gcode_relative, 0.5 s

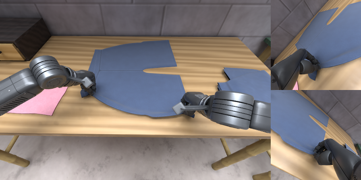R 413 -191 28, 0 0 -100, 100 -1 0, 0, tips 16 54 119, 21 67 125, 3 61 124, -13 61 121, -27 63 110. L 522 190 26, 0 0 -100, -95 31 0, 0, tips 18 -41 126, 22 -55 127, 9 -53 126, -13 -47 122, -27 -49 110. Base. Head 0 40. Camera 157 0 463, 65 0 -76, 0 -100 0

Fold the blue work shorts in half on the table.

T1 G91 G1 X7.3 Y0.0 Z44.1
T2 G91 G1 X6.3 Y-0.3 Z34.6 A0.0 B0.0 C1.2 S0.0
